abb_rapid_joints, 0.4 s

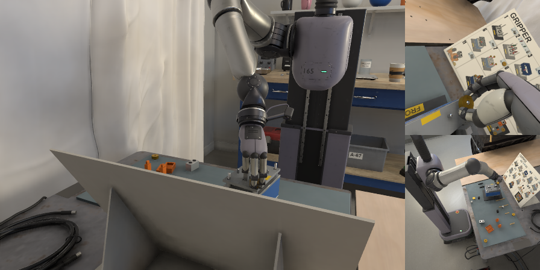R joints 119 17 28 98 55 18 -89, 557 -48 869, 0 0 -100, 94 34 0, 18, tips 11 24 104, 20 53 105, 5 55 105, -8 35 48. Torso joints 776. Base. Camera 1099 101 1146, -85 -43 -31, -45 89 0
MoveAbsJ [118.8,17.4,28.4,98.0,55.0,18.2,-88.8], vmax, fine, tool0;
g_MoveTo 17.6;
Set_thumb [11.4,24.0,103.8];
Set_index [20.4,53.3,105.2];
Set_middle [5.2,55.0,105.0];
Set_ring [-8.2,35.2,47.6];
Set_torso [775.6];
Set_base [0.0,0.0,0.0];

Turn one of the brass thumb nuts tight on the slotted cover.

MoveAbsJ [112.9,7.4,38.5,90.4,77.5,59.2,-56.6], vmax, fine, tool0;
g_MoveTo 3.0;
Set_thumb [13.8,39.1,99.0];
Set_index [19.2,47.2,103.4];
Set_middle [5.0,46.8,102.0];
Set_ring [-8.1,34.8,47.8];
Set_base [0.1,0.0,0.0];
